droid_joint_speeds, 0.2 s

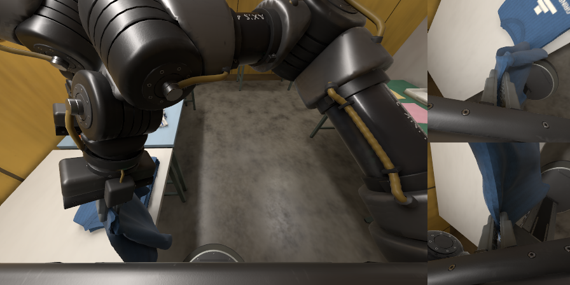R joints 114 -14 -75 110 -57 22 11, 212 194 1226, -32 39 -86, 55 -67 -50, 7. L joints 147 20 -132 129 -75 51 30, 343 300 1225, -32 39 -87, 54 -67 -50, 7. Torso joints 812. Base. Head 0 48. Camera 131 0 1506, 67 0 -74, 0 -100 0

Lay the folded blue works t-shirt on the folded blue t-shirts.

[0.01, -0.01, 0.01, 0.01, 0.00, -0.01, 0.02, 0.95, 0.02, 0.01, 0.01, 0.03, 0.01, 0.00, 0.03, 0.96, 0.000, 0.205, 0.000, 0.00, 0.00, 0.00]
